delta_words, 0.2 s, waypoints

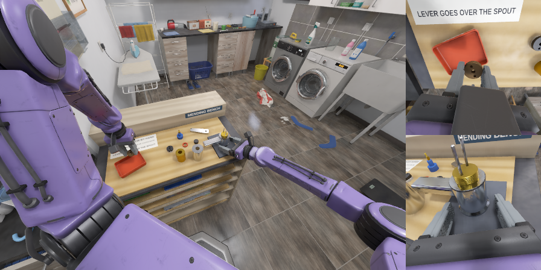R 128 570 454, -63 39 67, 73 0 69, 78. L -324 500 351, 1 100 0, 99 -1 14, 34. Base. Head 26 48. Camera 611, 0 74 67, 100 0 0

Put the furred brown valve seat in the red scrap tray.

R down 17 tipnear 1 tipright 1 L left 28 down 44 near 6 ccw 1 close 8 B500500500
